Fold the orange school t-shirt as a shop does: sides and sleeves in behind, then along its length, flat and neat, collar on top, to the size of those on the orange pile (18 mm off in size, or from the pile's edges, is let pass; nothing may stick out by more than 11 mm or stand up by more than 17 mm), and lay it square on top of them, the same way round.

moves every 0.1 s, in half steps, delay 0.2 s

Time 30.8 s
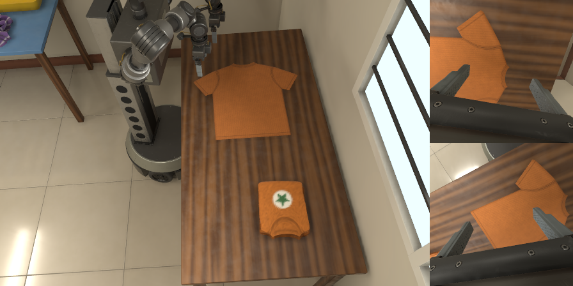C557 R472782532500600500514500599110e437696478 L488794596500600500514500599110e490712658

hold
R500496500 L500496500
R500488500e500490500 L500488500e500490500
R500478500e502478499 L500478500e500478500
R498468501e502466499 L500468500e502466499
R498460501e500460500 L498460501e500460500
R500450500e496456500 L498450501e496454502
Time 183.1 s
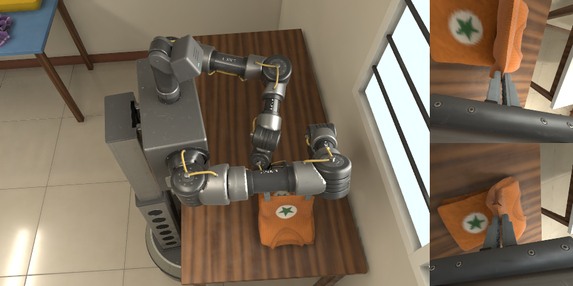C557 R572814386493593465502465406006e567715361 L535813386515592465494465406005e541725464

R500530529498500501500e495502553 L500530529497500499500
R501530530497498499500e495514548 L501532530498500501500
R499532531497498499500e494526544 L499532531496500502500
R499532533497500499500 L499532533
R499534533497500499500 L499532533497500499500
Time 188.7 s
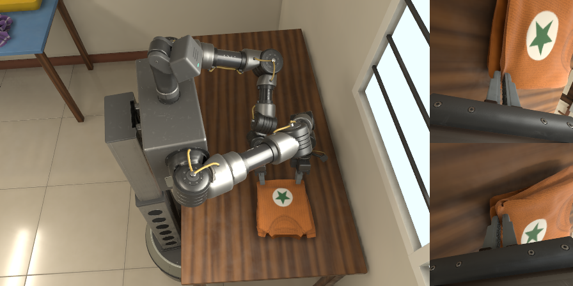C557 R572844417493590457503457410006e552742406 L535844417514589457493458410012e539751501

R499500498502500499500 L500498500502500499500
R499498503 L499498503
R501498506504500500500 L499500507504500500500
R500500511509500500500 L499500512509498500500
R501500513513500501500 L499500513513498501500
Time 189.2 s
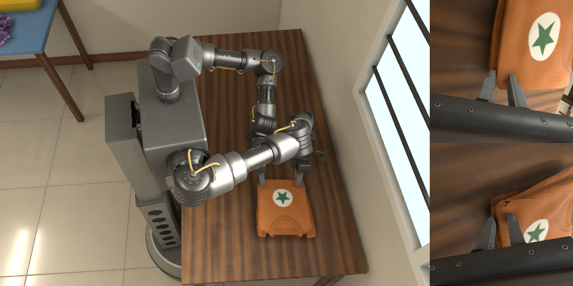C557 R572844417494591458503458409022e552742406 L535844417514590458493458409022e539751500

R500500515515502500500 L500500515515498500500
R499498518518502501500 L501498517518498501500
R498496521520502500500 L500496520520496500500
R499494522520502500500 L501496522520496500500
R500492524520502500500 L498494525520498500500
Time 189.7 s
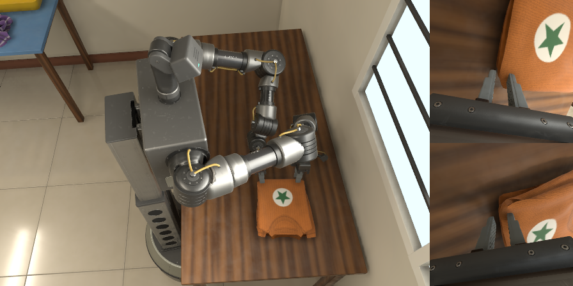C557 R572844421493595469502469405022e556739400 L534844421514594469495469405022e540747495

R501488526520500500500 L500488524520498500500
R500482524518500501500 L500482524517498499500
R500476520515502500500 L500476520515496500500
R499468513513502501500 L500468515515496500500e507458466
R499460507513500501500 L499460507513498501500
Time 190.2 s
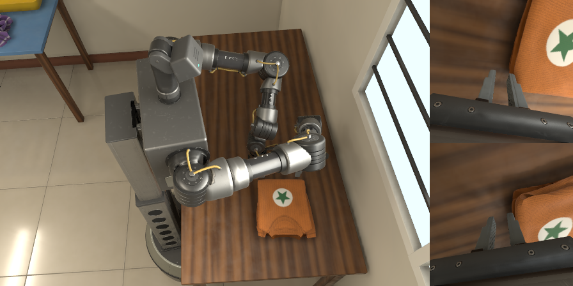C557 R572841427493599486501486401022e561736391 L535841427516598486497486401022e542741487

R501456502513500501500 L500456500513498501500
R500456496511502500500 L498456496511498500500
R499462494507502501500 L499462494509500500500
R499470492504500500500 L499470494
R500484496 L500484496503500501500
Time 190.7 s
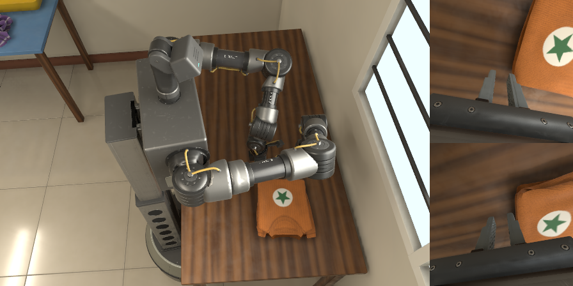C557 R572831429493600498500498400022e564728381 L535831429516599497500497400022e543730478

hold
hold
hold
R500496485500500496497
R502494466501500488500
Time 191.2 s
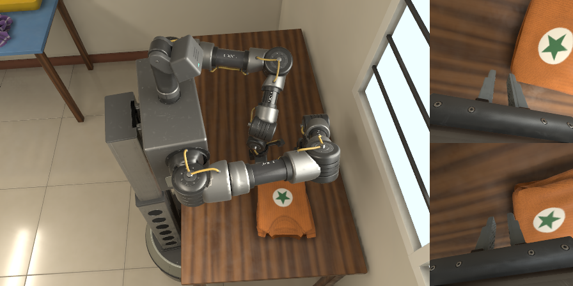C557 R572827428493600500500500400022e565725377 L535827428515599500500500400022e543726476

R505492452502500484500
R505490443501500482497
R507488438500500480497
R508488435501500478497
R506488431501500478497
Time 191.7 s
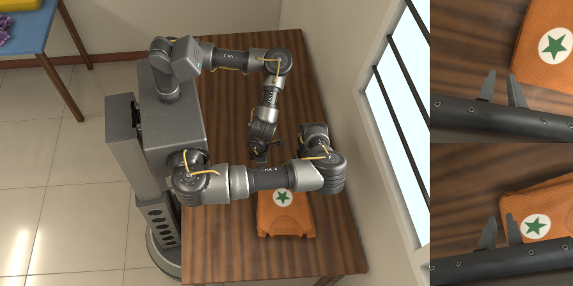C557 R573825418504600501500501400018e567723367 L535827428515599500500500400022e543726476

R506488431501500478497
R506488436501500478497
R506490440500500480497e496486456
R506492449499502483497
R504492461501500487500
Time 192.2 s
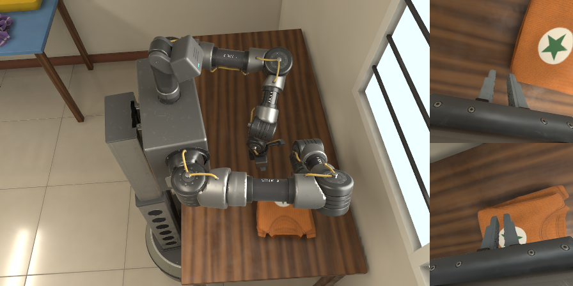C557 R575822399527596502500502400009e567719350 L535827428515599500500500400022e543726476

R501496478501500493497
hold
hold
L500500500
hold
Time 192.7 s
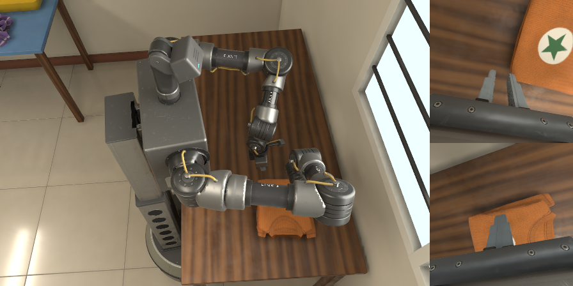C557 R576821392534594502500502400000e566718343 L535827428515599500500500400022e543726476

hold
R506506493499500503508 L501502482496500500497
R513512485498498505514 L503504463491500500500
R520516480500498509500 L508508450489502500500
R522520477500498511520 L509508441487502501497
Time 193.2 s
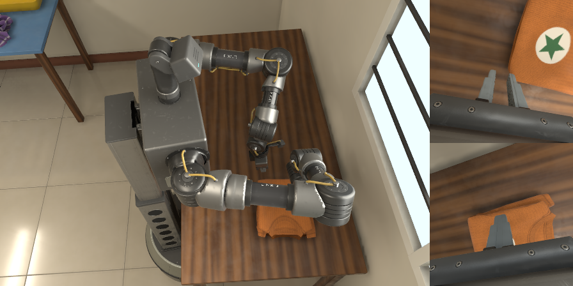C557 R576821391533594502500501400000e566718343 L535827426515599498500498400022e543727476

R523522474499498512500 L507510433484502503497
R524522471499498512511 L507510429482504504497e494520483
R527524472499498512500 L508510426481504502497
R528526470499498512510 L510510425481502502497
R528526470499498513500e494522483 L510512423481502502497e491548489
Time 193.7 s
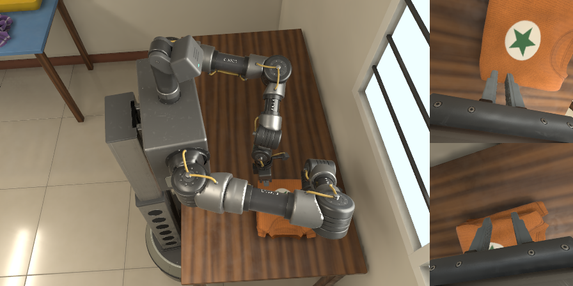C557 R583827384523597501502501400036e564721336 L537830409513598485498485401013e542732472

R526524471499498513508 L510512425481502502500e489552490
R523522474499498512500 L509510432483502501497e490538487
R522520477498498510506e498522495 L508508439485500500500
R518516481500498509500e499522498 L505506447487500501497
R514514483501498506500 L505506456489502500500
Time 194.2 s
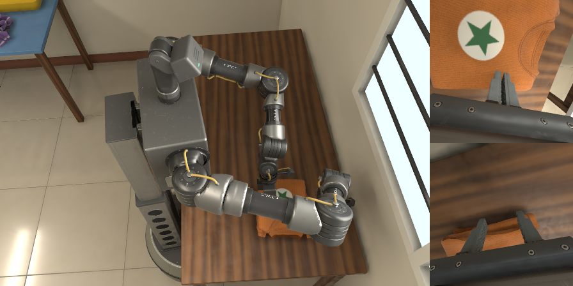C557 R590834377511599500504500400060e563726332 L540833389511594469496469405004e540742467

R509506491 L504502474
R501504497
R501498502498500501500
hold
R500500500500500500500
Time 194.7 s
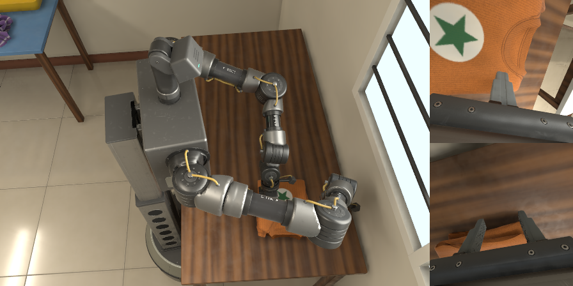C557 R592836374507600501505500400060e563729332 L541834381510593464496464407000e538745463

hold
R497504499501500502500 L500502500
R494522501500502509500 L500510500
R489540500499502518500 L500520500
R487546501498502521500 L500524500498500501500
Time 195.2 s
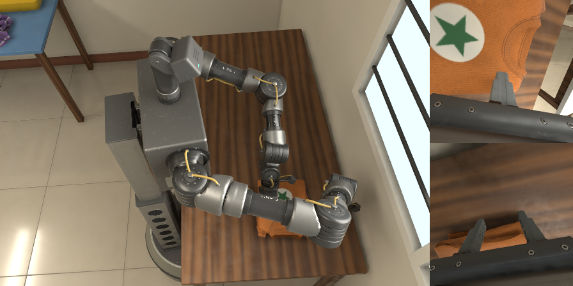C557 R592837374507600501505500400060e563729332 L541834381510593463496464407000e538745464

R489542500497502519500 L501522502e493528508
R488536499498500516500 L499520503e492530506
R488530499499500513500 L498520501e491528500
R488524499500500509500 L497518499
R492518501499500507500 L500516500
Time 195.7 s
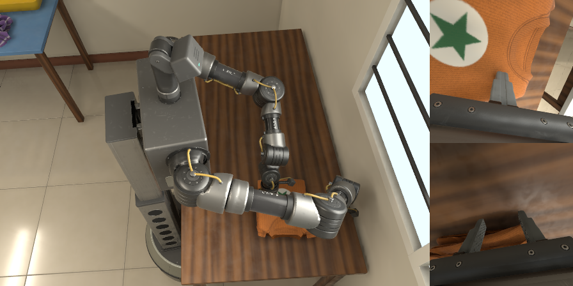C557 R589848374489599499504500400060e564738341 L541840382510592463496463407000e536751464

R494514501501500506500 L500514500
R494510501500500504500 L500510500
hold
hold
hold
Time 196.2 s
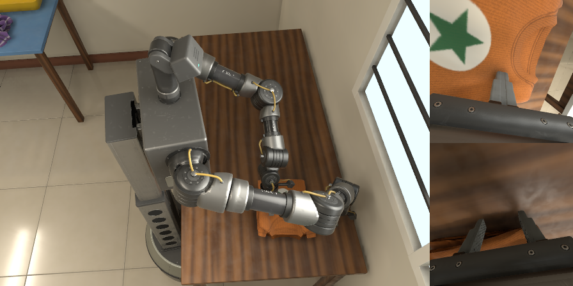C557 R587853374483599499504500400060e564742345 L541844381510592463496463407000e535755464

R497500499
R494498501
R491494500500502500500
R491492500
R488492499
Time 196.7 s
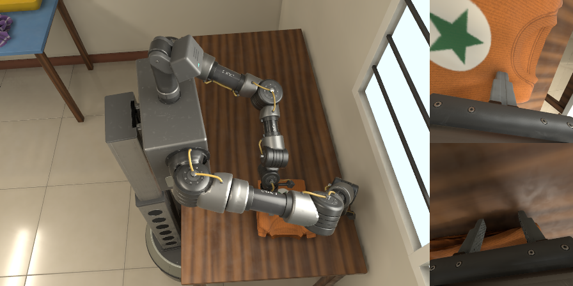C557 R586852374483599499503500400060e564742344 L541843381510592463496463407000e535755464

R487492499
R485492500
R486490502
R486490502500502500500
R487492499
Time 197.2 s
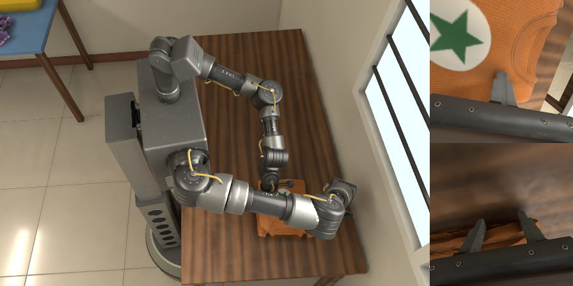C557 R583850374483599499503499400060e563740341 L541843381510592463496463407000e535755464

R488494499
R489494500
hold
R496498502
hold
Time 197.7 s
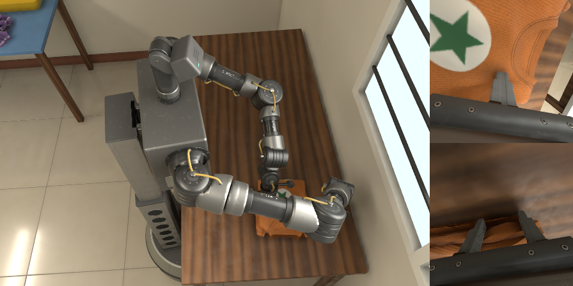C557 R580848374483599499502499400060e563739338 L541844381510592463496463407000e535755464

hold
R504498500 L500502500
R509496500501500497500
R512494501501500493500
R514492502500502489500
R516490502501502487500
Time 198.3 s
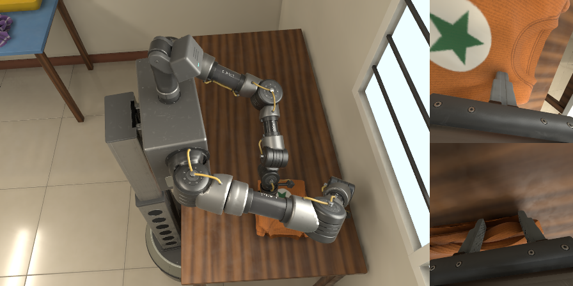C557 R581848374485599499502500400060e563738338 L540844381510592463496463407000e535755464

R516486502502500484500
R515484500500500480500
R511482500501500478500
R509480500501500478500
R509478500502500479500
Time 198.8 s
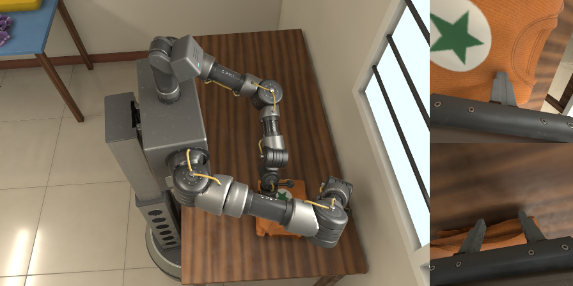C557 R585845374497600500501500400060e563736334 L540844381510592463496463407000e535755464

R506482499500500480500
R502486499502500484500
R502492499502500490500
hold
R501500502
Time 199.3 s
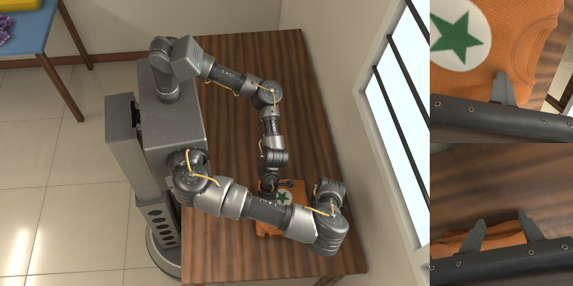C557 R586839374516599501501501400060e561733328 L540844381510592463496463407000e535755464

hold
hold
hold
R502496486504498500497e494492481
R505494472512498501500e483486453
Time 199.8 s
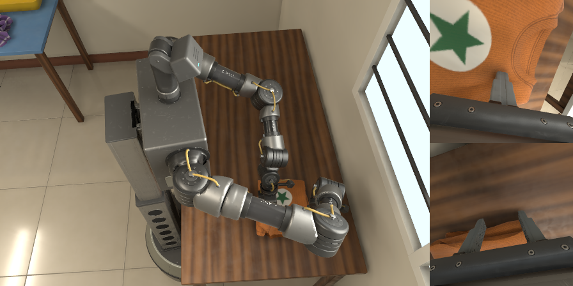C557 R587839374517598501502501400060e561732327 L540844381510592463496463407000e535755464

R504492461516496502500e473490435
R503492457519496503497
R502492455521496504500
R500494452521496504497
R497494449524494505500
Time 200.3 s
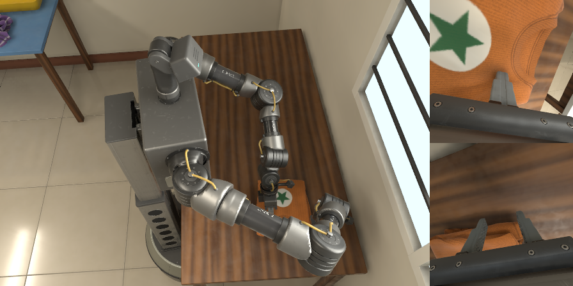C557 R588838365515598514504513401054e556730315 L540844381510592463496463407000e535755464

R492494449526494504497
R488496448528496505500
R484498450528496505497
R481500452528496505500
R478502455528496505497
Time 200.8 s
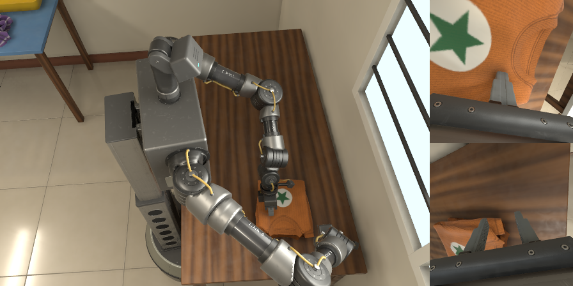C557 R586836352510592537507536407045e543731297 L540844381510592463496463407000e535755464

R473502459527496506500
R469504461527496506497
R467506466524496505500
R467508471524498505497
R467506475522498505500
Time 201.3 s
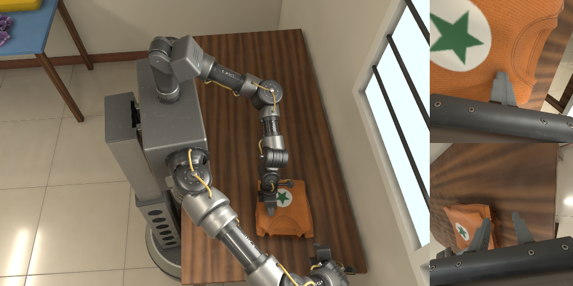C557 R578837341504581559509559419039e532735286 L540844381510592463496463407000e535755464

R468508477520498504497
R470508483517498503500
R475506487514498502497
R486504493
R495502498503500501497
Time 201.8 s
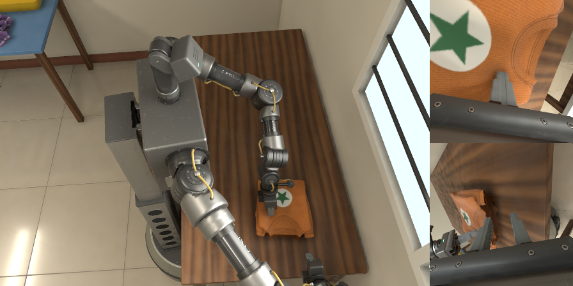C557 R570839335500569573508573432030e525739283 L540844381510592463496463407000e535755464

hold
R500500500500500500497
hold
R500500500500500500497
hold
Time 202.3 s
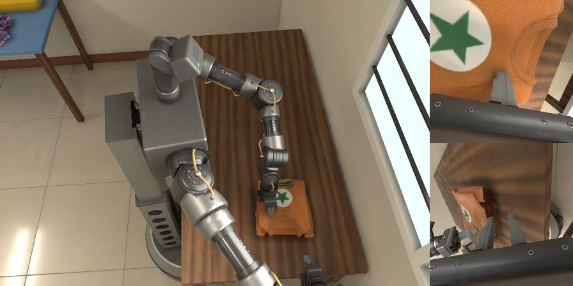C557 R569839334500567574508574433024e524740282 L540844381510592463496463407000e535755464

R501500502500500500497
hold
R500500500500500500497
hold
R500500500500500500505
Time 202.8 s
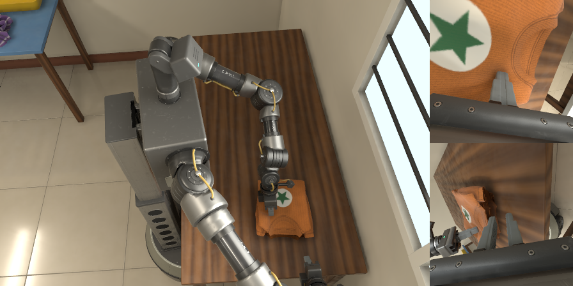C557 R569839334500567574508574434018e524740282 L540844381510592463496463407000e535755464

R504502514503500503500
R508506532511500504500
R513510543515500504500
R513510544517500503500
R513508543517500503500
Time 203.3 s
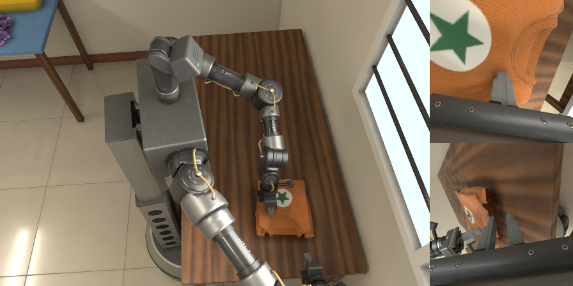C557 R570840338498563578506578437020e526742284 L540844381510592463496463407000e535755464

R509508540515500504500
R509508535512500503500
R509508531510500502500
R508506527510500502500
R505504522508500503500
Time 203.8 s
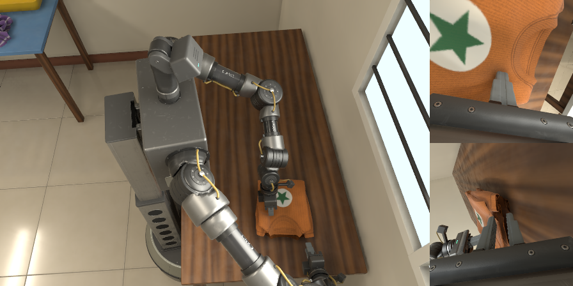C557 R573843349496552586504586449020e529751289 L540844381510592463496463407000e535755464

R502504514505500502500
R503502507
R501500502
hold
hold
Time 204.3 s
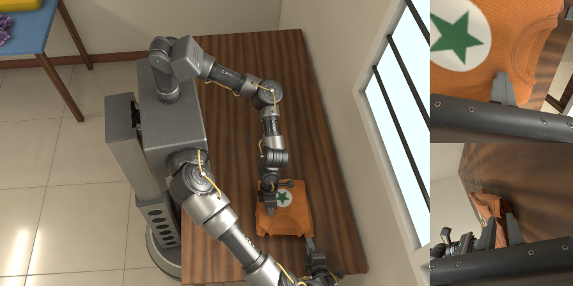C557 R574844353495547588502588453020e531756293 L540844381510592463496463407000e535755464

R500502504
R500504509
R500508515
R499510518
R498510521
R498508521
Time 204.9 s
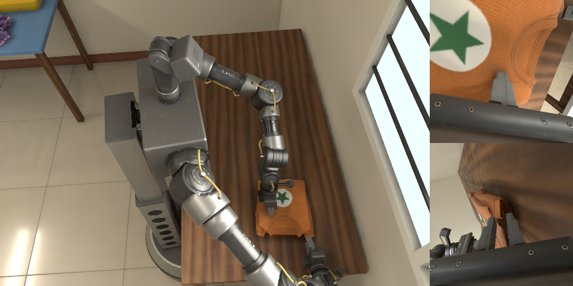C557 R574844355495547588502588453020e531757293 L540844381510592463496463407000e535755464

R500508520
R501508517
R500506511
hold
hold
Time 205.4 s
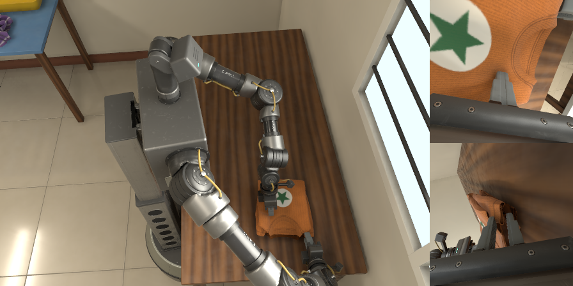C557 R574847360495547588502588453020e532759296 L540844381510592463496463407000e535755464

R498500501500500500497
hold
R500500500500500500497
hold
R500500500500500500497
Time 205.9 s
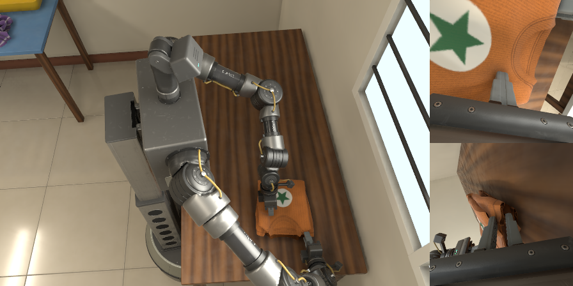C557 R574847361495547588502588453014e532759296 L540844381510592463496463407000e535755464

hold
R500500500500500500497
hold
R500500500500500500497
hold
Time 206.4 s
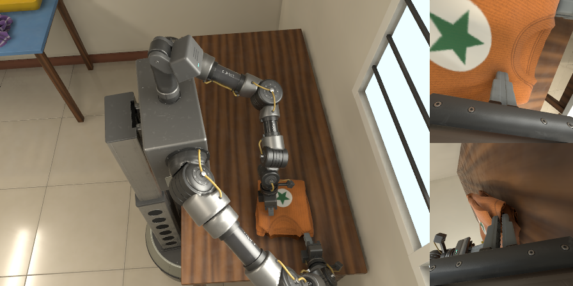C557 R574847360495547588502588453006e532759296 L540844381510592463496463407000e535755464

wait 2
R496500500
R491500500500500500506
R487500501
R487500501
R487502499
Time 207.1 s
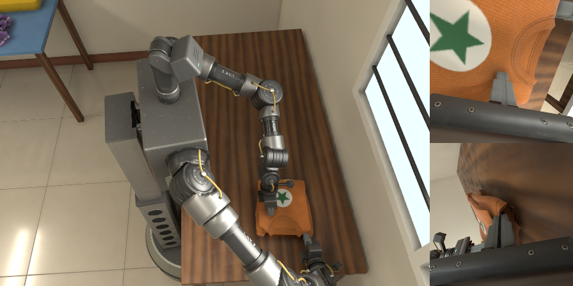C557 R573847360495547588502588453003e532759295 L540844381510592463496463407000e535755464

R485502500
R485502500
R486502502
hold
hold
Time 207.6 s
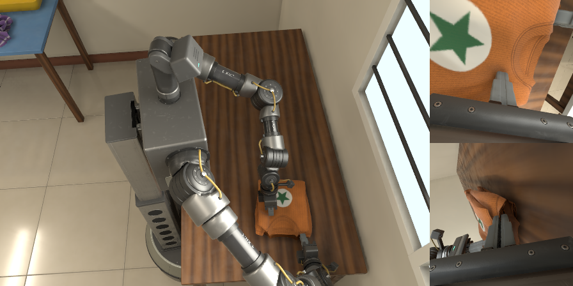C557 R570847360496547588502588453003e530758293 L540844381510592463496463407000e535755464

hold
hold
R497498499
R498494496
R498492495
R498492495
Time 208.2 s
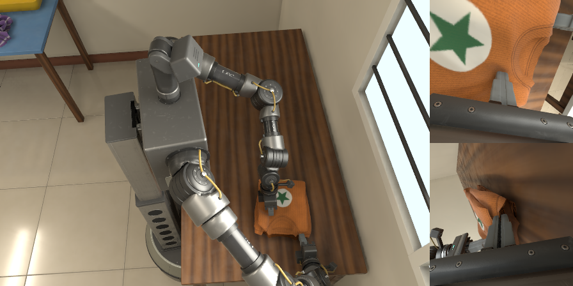C557 R568847360495547588502588453003e529758293 L540844381510592463496463407000e535755464

R493494494
R488496497
R484498498
R482500499e495492494
R482500499e495494494
